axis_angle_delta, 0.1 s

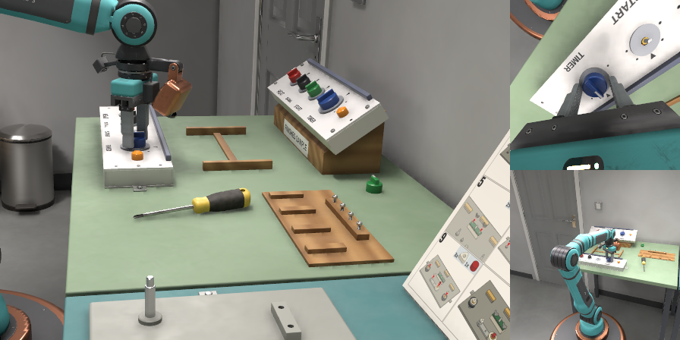R 402 84 59, 0 0 -100, 19 98 0, 51. Base. Camera 774 -1249 448, -10 95 -31, 99 11 4

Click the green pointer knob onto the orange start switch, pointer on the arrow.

position: 0.0 0.0 0.6
base: 0.0 0.0 0.0
